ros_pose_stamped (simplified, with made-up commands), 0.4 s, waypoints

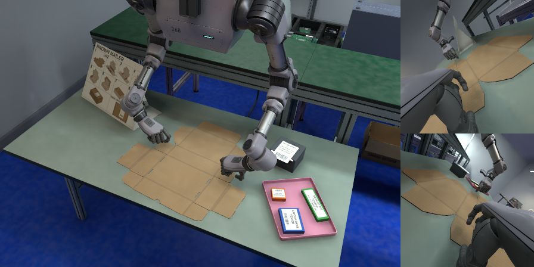R 74 -175 22, 2 18 -98, 10 98 18, 28, tips 15 17 109, 24 76 109, 5 43 74, -11 40 66, -27 38 59. L 109 185 22, -2 -18 -98, 10 98 -18, 27, tips 16 -17 108, 24 -76 110, 5 -43 74, -11 -40 66, -27 -38 59. Base. Camera 1083 508 1112, -69 -33 -65, -44 90 1
right_pose: {position: {x: 0.0738, y: -0.1752, z: 0.0222}, orientation: {x: 0.049, y: 0.995, z: 0.088, w: 0.003}}
right_gripper: {position: 0.0276}
right_thumb: {thumb_x: 0.0154, thumb_y: 0.0170, thumb_z: 0.1086}
right_index: {index_x: 0.0235, index_y: 0.0756, index_z: 0.1093}
right_middle: {middle_x: 0.0050, middle_y: 0.0435, middle_z: 0.0740}
right_ring: {ring_x: -0.0113, ring_y: 0.0400, ring_z: 0.0660}
right_little: {little_x: -0.0270, little_y: 0.0376, little_z: 0.0594}
left_pose: {position: {x: 0.1090, y: 0.1847, z: 0.0220}, orientation: {x: -0.050, y: -0.995, z: 0.089, w: 0.005}}
left_gripper: {position: 0.0274}
left_thumb: {thumb_x: 0.0156, thumb_y: -0.0171, thumb_z: 0.1082}
left_index: {index_x: 0.0235, index_y: -0.0756, index_z: 0.1095}
left_middle: {middle_x: 0.0050, middle_y: -0.0434, middle_z: 0.0740}
left_ring: {ring_x: -0.0113, ring_y: -0.0399, ring_z: 0.0661}
left_little: {little_x: -0.0270, little_y: -0.0376, little_z: 0.0594}
base: {forward: 0.0000, left: 0.0000, turn_left: 0.000}

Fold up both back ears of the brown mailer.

right_pose: {position: {x: 0.0740, y: -0.1719, z: 0.0045}, orientation: {x: 0.049, y: 0.995, z: 0.092, w: 0.006}}
right_gripper: {position: 0.0280}
right_thumb: {thumb_x: 0.0153, thumb_y: 0.0168, thumb_z: 0.1088}
right_index: {index_x: 0.0231, index_y: 0.0759, index_z: 0.1093}
right_middle: {middle_x: 0.0050, middle_y: 0.0435, middle_z: 0.0741}
right_ring: {ring_x: -0.0112, ring_y: 0.0399, ring_z: 0.0652}
right_little: {little_x: -0.0271, little_y: 0.0376, little_z: 0.0595}
left_pose: {position: {x: 0.1082, y: 0.1815, z: 0.0042}, orientation: {x: -0.050, y: -0.995, z: 0.088, w: 0.005}}
left_gripper: {position: 0.0279}
left_thumb: {thumb_x: 0.0155, thumb_y: -0.0167, thumb_z: 0.1081}
left_index: {index_x: 0.0231, index_y: -0.0759, index_z: 0.1096}
left_middle: {middle_x: 0.0050, middle_y: -0.0434, middle_z: 0.0741}
left_ring: {ring_x: -0.0113, ring_y: -0.0399, ring_z: 0.0660}
left_little: {little_x: -0.0271, little_y: -0.0376, little_z: 0.0595}
base: {forward: 0.0001, left: -0.0001, turn_left: -0.001}
